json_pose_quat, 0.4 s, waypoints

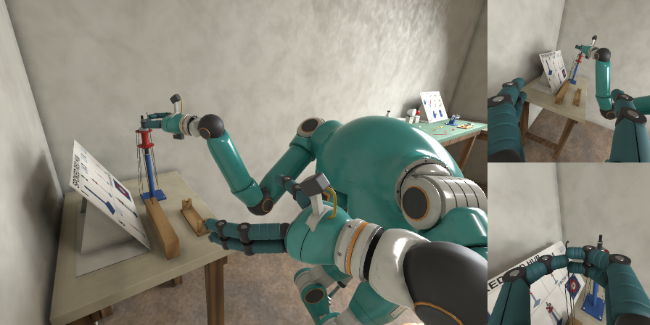R 667 -243 363, 78 -62 -3, -62 -78 -1, 0, tips 0 -9 129, 12 4 130, -12 4 131. L 450 239 329, 51 -85 -11, -82 -52 21, 126, tips 0 75 145, 12 -74 147, -12 -74 147. Base. Camera 534 548 525, -20 -91 -37, -98 21 2
{"right": {"position": [0.667, -0.243, 0.363], "rotation": [0.228, 0.676, -0.237, 0.660], "gripper": 0.000, "thumb": [0.000, -0.009, 0.129], "index": [0.012, 0.004, 0.130], "middle": [-0.012, 0.004, 0.131]}, "left": {"position": [0.450, 0.239, 0.329], "rotation": [0.389, 0.684, -0.294, 0.542], "gripper": 0.126, "thumb": [0.000, 0.075, 0.145], "index": [0.012, -0.074, 0.147], "middle": [-0.012, -0.074, 0.147]}, "base": [0.000, 0.000, 0.000]}

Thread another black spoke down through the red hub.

{"right": {"position": [0.673, -0.300, 0.439], "rotation": [0.202, 0.692, -0.231, 0.653], "thumb": [0.000, -0.008, 0.129], "index": [0.012, 0.002, 0.129], "middle": [-0.012, 0.003, 0.130]}}
